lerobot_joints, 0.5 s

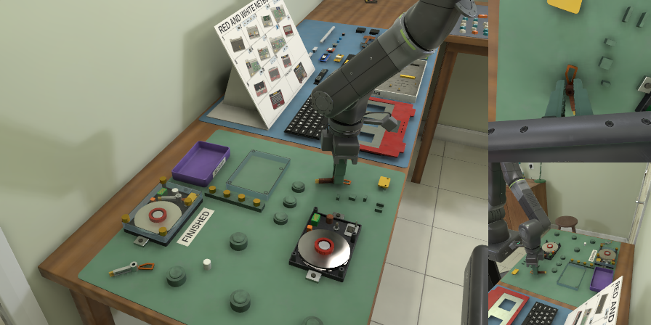R joints 17 40 99 0 42 -39, 458 -194 22, 0 0 -100, -37 93 0, 11. Torso joints 409. Base. Camera 320 574 616, 35 -73 -59, -91 -42 -2
{"j1.pos": 17.5, "j2.pos": 39.8, "j3.pos": 98.9, "j4.pos": -0.1, "j5.pos": 41.5, "j6.pos": -39.2, "grip.pos": 10, "t1.pos": 408.7, "forward.pos": 0.0, "left.pos": 0.0, "turn_left.pos": 0.0}

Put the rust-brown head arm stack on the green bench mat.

{"j1.pos": 17.4, "j2.pos": 40.3, "j3.pos": 98.9, "j4.pos": -0.1, "j5.pos": 41.0, "j6.pos": -39.2, "grip.pos": 24, "t1.pos": 408.7, "forward.pos": -0.2, "left.pos": 0.1, "turn_left.pos": 0.0}
